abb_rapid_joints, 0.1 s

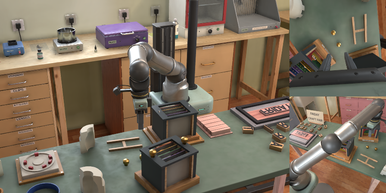R joints 62 54 62 50 -46 95 -93, 551 -404 182, 0 0 -100, -97 26 0, 40. Torso joints 444. Base. Camera 1774 -858 934, -84 33 -44, 37 93 -1
MoveAbsJ [61.6,54.3,62.1,50.5,-46.1,94.5,-93.4], vmax, fine, tool0;
g_MoveTo 40.2;
Set_torso [443.6];
Set_base [0.0,0.0,0.0];

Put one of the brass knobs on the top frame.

MoveAbsJ [61.6,54.2,62.1,50.6,-46.1,94.5,-93.3], vmax, fine, tool0;
Set_base [0.0,-42.1,0.0];
